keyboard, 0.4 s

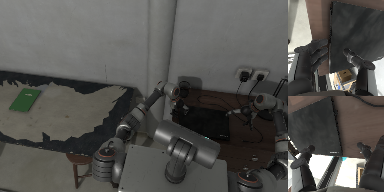R 580 1122 751, -33 94 10, 89 35 -31, 108, tips 0 -65 145, 23 102 130, 0 61 147, -23 103 129. L 246 1176 838, 34 94 -7, 92 -35 -18, 39, tips 0 28 144, 23 -28 147, 0 -28 146, -23 -27 147. Base. Camera 1225, 0 76 64, 100 0 0

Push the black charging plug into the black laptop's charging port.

R> d15 f12 s18 k3 e14 l5 x26 thumb 0 7 0 middle 0 -15 0 L> d10 f14 w19 i1 j4 thumb 0 7 2 index 0 -3 1 middle 0 -3 1 ring 0 -4 1
